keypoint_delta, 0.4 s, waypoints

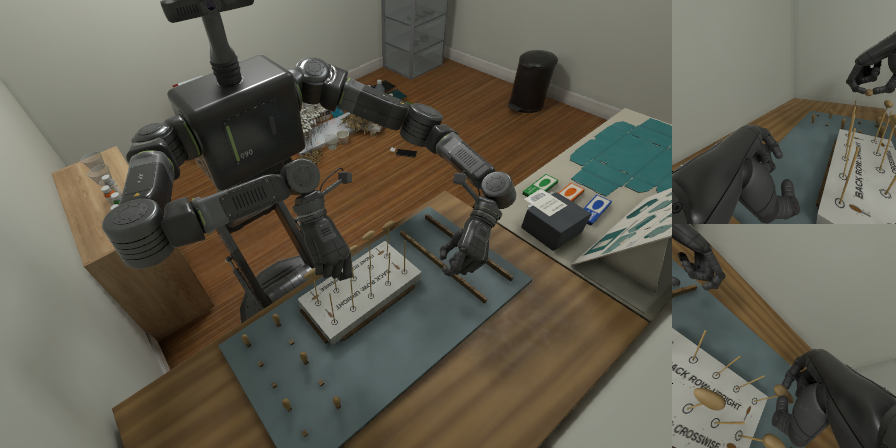R -73 684 501, -12 99 -10, 58 -1 -82, 3, tips 17 33 107, 19 58 108, 6 45 63, -10 42 56, -22 42 51. L 173 760 559, -63 76 -14, 9 26 96, 19, tips 17 -23 106, 17 -71 108, 6 -44 74, -10 -41 66, -21 -39 59. Base. Camera 878, -7 72 69, 100 10 0

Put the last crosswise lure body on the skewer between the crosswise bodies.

R492510541501500497497501505t501505497i501493497m500500500r500499501l500500500 L500500500501501505500499496t500500500i501500500m500500500r500500500l501500500 B500500500
